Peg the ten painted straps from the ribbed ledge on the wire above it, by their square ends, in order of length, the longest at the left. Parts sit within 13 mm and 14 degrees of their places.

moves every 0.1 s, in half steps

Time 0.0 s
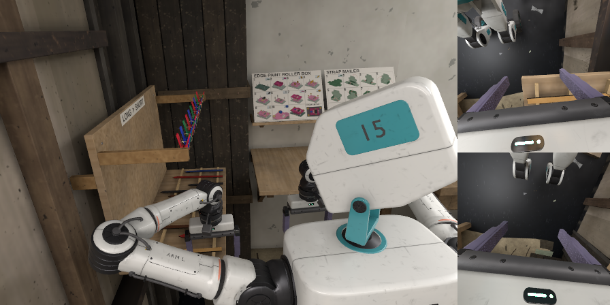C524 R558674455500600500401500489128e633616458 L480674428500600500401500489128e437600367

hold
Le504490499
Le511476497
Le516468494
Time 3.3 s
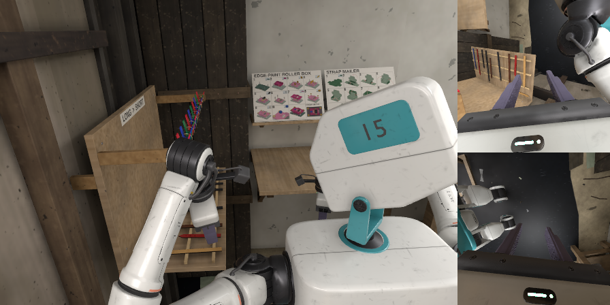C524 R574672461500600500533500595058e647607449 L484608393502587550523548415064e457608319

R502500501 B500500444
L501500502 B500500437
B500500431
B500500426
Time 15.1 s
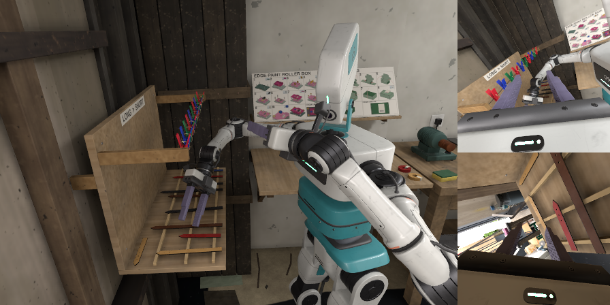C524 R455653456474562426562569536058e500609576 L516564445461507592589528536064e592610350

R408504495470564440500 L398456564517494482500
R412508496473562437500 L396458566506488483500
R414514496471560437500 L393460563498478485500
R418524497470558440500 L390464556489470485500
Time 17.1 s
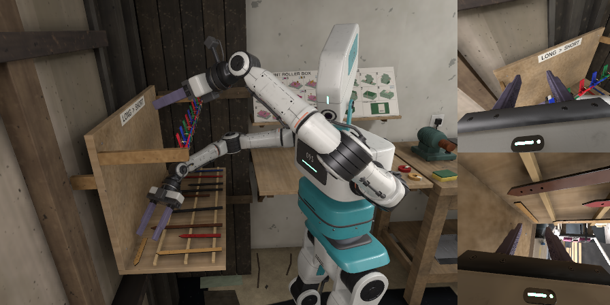C524 R420665451465557426590500457058e495620557 L451547454416537539542500591064e555563387

R482542481
R490544489500502500500
R495534495
R497520497
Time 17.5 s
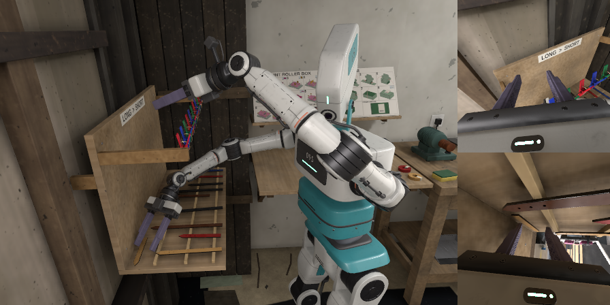C524 R418673449465557426590500457058e495625551 L451547454416537539542500591064e555563387

hold
hold
hold
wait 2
L496502499
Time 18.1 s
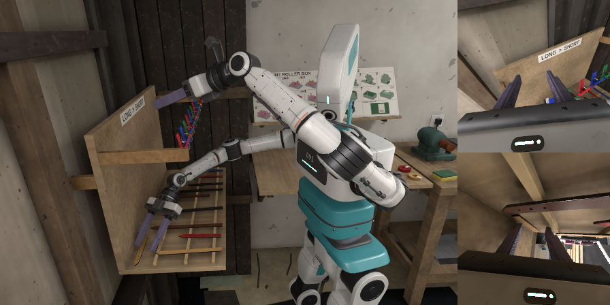C524 R418673449464557426590500456058e495626551 L451547454416537539542500591064e555563387

hold
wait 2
R500504500501500498460 L500498500
R502504499501500498460 L500496500
R504504499501500498460 L498494499
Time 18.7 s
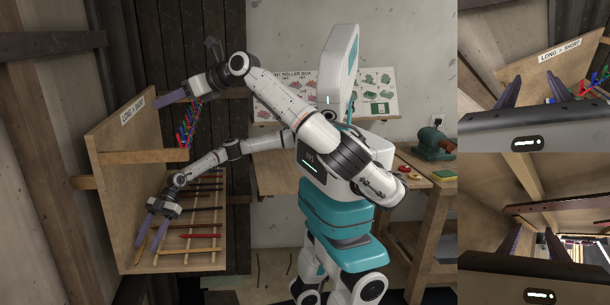C524 R418673449464557426590500456058e495626551 L450547454416537539542500591064e555563387

R506504500 L498494499
R508504500 L499494502
R506504500502500499463 L502494501
R504504499507502498500
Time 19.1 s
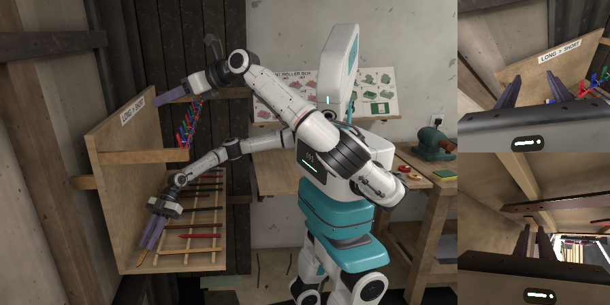C524 R419673449464557426590500456020e495625552 L450546454416537539542500591064e555563388

R501506498512506493500 L499500498
R501506498517510490500
R500510500519510491500
R498508501512508493500
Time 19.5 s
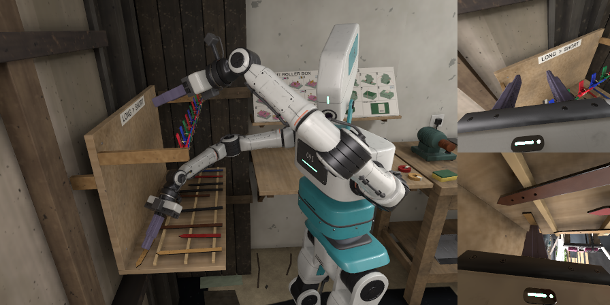C524 R419672448464567435587500451000e494619547 L451546454416537539542500591064e555563388

hold
hold
R500500500500500500500
hold
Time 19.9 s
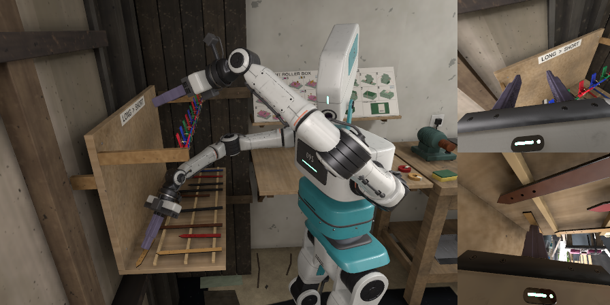C524 R419673448463568437586500450000e494618546 L450546454416537539542500591064e555563388

hold
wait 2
R497496503
R496492509498502501500
R491486520495504503500
